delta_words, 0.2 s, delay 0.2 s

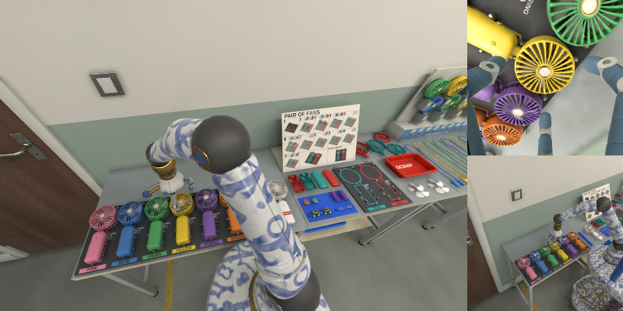R -226 637 387, 0 100 1, -21 -1 98, 100, tips 0 -58 147, 50 29 146, -50 29 147. Base. Camera 730, 0 72 70, 100 0 0

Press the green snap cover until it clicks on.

R right 1 down 14 ccw 1 open 1t500500500i500500500m500500500
